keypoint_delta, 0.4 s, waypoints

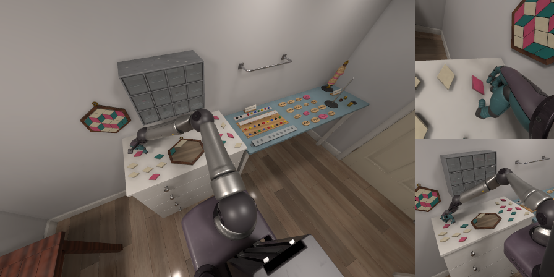R -439 766 508, 1 100 0, -92 1 40, 28, tips 16 17 107, 16 76 108, 6 44 74, -10 40 66, -21 39 59. Base. Camera 796, 0 78 63, 100 0 0

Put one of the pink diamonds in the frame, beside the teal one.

R478509494494501503502500498t500500500i500500500m500500500r500500500l500499500 B500500500
